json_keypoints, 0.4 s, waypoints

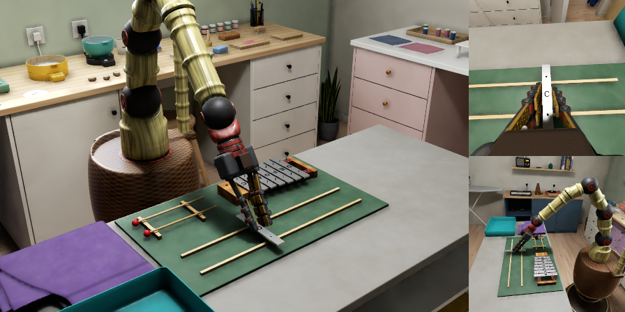R 710 -59 55, 56 0 -83, 0 -100 0, 21. Base. Camera 1610 -793 789, -72 54 -44, 60 80 -1
{"arm": {"points": [642.8, -59.6, 154.3, 709.8, -38.8, 54.8, 709.8, -79.6, 54.7]}, "base": [0.0, 0.0, 0.000]}

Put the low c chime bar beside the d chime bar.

{"arm": {"points": [604.5, 3.1, 189.6, 664.9, 25.0, 86.8, 665.7, -7.9, 85.6]}, "base": [0.0, 0.1, 0.000]}
